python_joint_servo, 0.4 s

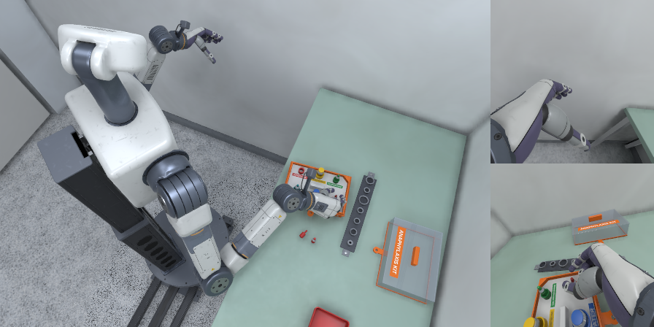R joints -11 24 5 122 -10 -63 103, 514 -380 99, 73 21 -65, 28 -96 0, 11, tips 15 28 125, 15 65 125, 7 43 74, -10 40 66, -22 39 59. L joints -1 21 19 139 27 -83 66, 483 306 233, 53 -52 -67, -70 -71 0, 96, tips 15 12 123, 21 -106 124, 4 -106 125, -13 -107 122, -28 -104 102. Torso joints 778. Base. Camera 32 -570 1171, 25 39 -89, 82 -57 -2
right.servo_j([-0.196, 0.416, 0.088, 2.137, -0.174, -1.098, 1.802])
right.gripper.move(0.011)
right.move_thumb(0.015, 0.028, 0.125)
right.move_index(0.015, 0.065, 0.125)
right.move_middle(0.007, 0.043, 0.074)
right.move_ring(-0.010, 0.040, 0.066)
right.move_little(-0.022, 0.039, 0.059)
left.servo_j([-0.014, 0.374, 0.337, 2.430, 0.474, -1.454, 1.159])
left.gripper.move(0.096)
left.move_thumb(0.015, 0.012, 0.123)
left.move_index(0.021, -0.106, 0.124)
left.move_middle(0.004, -0.106, 0.125)
left.move_ring(-0.013, -0.107, 0.122)
left.move_little(-0.028, -0.104, 0.102)
torso.move(0.778)
base.move(0.000, 0.000, 0.000)

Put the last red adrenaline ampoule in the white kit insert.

right.servo_j([-0.248, 0.360, 0.114, 2.254, -0.272, -1.218, 1.837])
right.gripper.move(0.014)
right.move_thumb(0.015, 0.026, 0.125)
right.move_index(0.015, 0.068, 0.125)
right.move_middle(0.007, 0.044, 0.074)
right.move_little(-0.022, 0.039, 0.060)
left.servo_j([-0.018, 0.373, 0.339, 2.431, 0.475, -1.451, 1.158])
left.move_middle(0.004, -0.107, 0.125)
left.move_little(-0.028, -0.104, 0.103)
torso.move(0.779)
